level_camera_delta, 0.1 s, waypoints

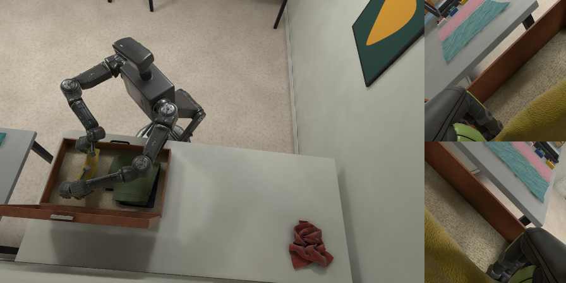R -568 1417 591, 0 100 2, -100 0 -9, 8, tips 10 25 124, 21 48 125, 3 50 126, -12 47 121, -28 88 110. L -589 1413 367, -1 100 1, 97 1 -22, 7, tips 25 -28 124, 22 -51 126, 5 -47 125, -12 -47 122, -28 -49 109. Base. Camera 1516, 9 90 44, 99 -10 0

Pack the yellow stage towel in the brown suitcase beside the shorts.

R495502501499500500492t509538484i498481491m501488493r501495498l501501500 L495502501500500499494t495463484i497523488m500510494r500500500l500499500 B546452500
